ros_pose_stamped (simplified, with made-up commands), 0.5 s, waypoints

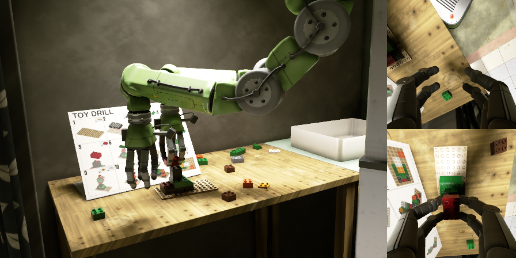R 497 101 112, 1 0 -100, -87 50 -1, 25, tips 19 -21 146, 18 20 146, -18 21 145, -18 -21 146. L 420 299 120, 0 0 -100, -50 86 0, 48, tips 18 32 146, 18 -32 147, -18 -31 147, -18 31 146. Base. Camera -233 901 427, 61 -77 -20, -79 -62 -4
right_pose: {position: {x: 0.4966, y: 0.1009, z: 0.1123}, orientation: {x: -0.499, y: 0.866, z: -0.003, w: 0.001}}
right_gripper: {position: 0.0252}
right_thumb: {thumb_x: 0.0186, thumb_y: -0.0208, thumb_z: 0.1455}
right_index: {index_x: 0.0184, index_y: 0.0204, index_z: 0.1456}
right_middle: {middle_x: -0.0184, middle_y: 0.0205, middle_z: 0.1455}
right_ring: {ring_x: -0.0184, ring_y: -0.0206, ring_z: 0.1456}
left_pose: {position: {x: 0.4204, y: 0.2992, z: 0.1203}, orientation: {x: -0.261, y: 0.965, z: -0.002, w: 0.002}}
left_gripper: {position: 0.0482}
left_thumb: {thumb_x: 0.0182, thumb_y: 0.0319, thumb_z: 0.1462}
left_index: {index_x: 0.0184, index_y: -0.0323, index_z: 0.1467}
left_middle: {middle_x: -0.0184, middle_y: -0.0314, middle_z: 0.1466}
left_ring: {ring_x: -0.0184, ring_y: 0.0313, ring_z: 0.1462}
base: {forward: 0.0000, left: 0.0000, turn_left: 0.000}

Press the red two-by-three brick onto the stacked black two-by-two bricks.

right_pose: {position: {x: 0.4882, y: 0.0859, z: 0.1090}, orientation: {x: -0.496, y: 0.869, z: 0.001, w: 0.003}}
right_gripper: {position: 0.0102}
right_thumb: {thumb_x: 0.0186, thumb_y: 0.0023, thumb_z: 0.1354}
right_index: {index_x: 0.0184, index_y: -0.0123, index_z: 0.1301}
right_middle: {middle_x: -0.0184, middle_y: -0.0119, middle_z: 0.1301}
right_ring: {ring_x: -0.0184, ring_y: 0.0122, ring_z: 0.1288}
left_pose: {position: {x: 0.4204, y: 0.2993, z: 0.1201}, orientation: {x: -0.261, y: 0.965, z: -0.002, w: 0.002}}
left_thumb: {thumb_x: 0.0182, thumb_y: 0.0318, thumb_z: 0.1462}
left_index: {index_x: 0.0184, index_y: -0.0326, index_z: 0.1462}
left_middle: {middle_x: -0.0184, middle_y: -0.0309, middle_z: 0.1461}
left_ring: {ring_x: -0.0184, ring_y: 0.0317, ring_z: 0.1463}
base: {forward: 0.0002, left: 0.0001, turn_left: 0.000}
